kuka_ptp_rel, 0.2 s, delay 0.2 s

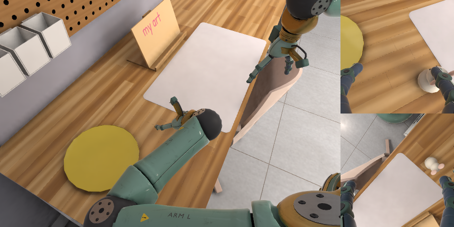R joints 110 20 -85 102 105 -96 -7, 358 8 287, 0 0 -100, 0 100 0, 83, tips 0 -50 96, 0 49 97. L joints 50 61 -65 129 19 -83 173, 415 220 125, 67 21 -71, 30 -95 0, 71, tips 0 41 97, 0 -41 97. Torso joints 334. Camera 73 347 627, 57 -21 -79, -31 -95 3

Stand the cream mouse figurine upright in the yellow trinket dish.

L: PTP_REL {A1 0.29, A2 -1.95, A3 -0.15, A4 0.29, A5 -0.49, A6 -2.17, A7 0.20}
L: GRIP(50.7)
L: SET_thumb({thumb_x 0.0, thumb_y -11.0, thumb_z 1.8})
L: SET_index({index_x 0.0, index_y 15.3, index_z 1.1})
